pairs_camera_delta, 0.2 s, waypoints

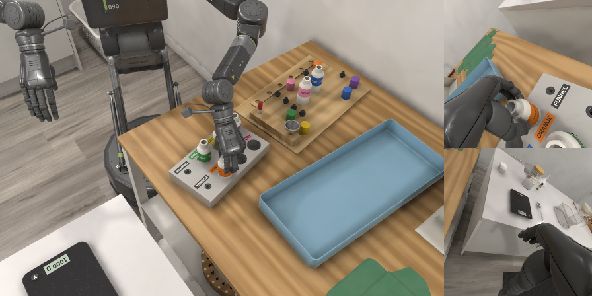R -451 -126 1098, 0 64 77, 22 75 -62, 96, tips 15 -12 123, 21 106 124, 4 106 125, -13 107 122, -28 104 102. L 11 45 1247, -1 65 76, -38 -71 59, 38, tips 15 -19 124, 24 -72 125, 6 -72 125, -10 -43 56, -22 -42 51. Base. Camera 1081, 0 -64 -77

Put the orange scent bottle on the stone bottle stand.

R: position x=+1 y=+0 z=+0 | L: position x=+0 y=-13 z=-15 rotation rx=+0.5 ry=+0.4 rz=-0.3 grip=+5 thumb thumb_x=+0 thumb_y=+2 thumb_z=+0 index index_x=-1 index_y=-2 index_z=+0 middle middle_x=+0 middle_y=-2 middle_z=+0 ring ring_x=+0 ring_y=+0 ring_z=+0 little little_x=+1 little_y=+1 little_z=+1 | base forward=+0 left=+0 turn_left=+0.0
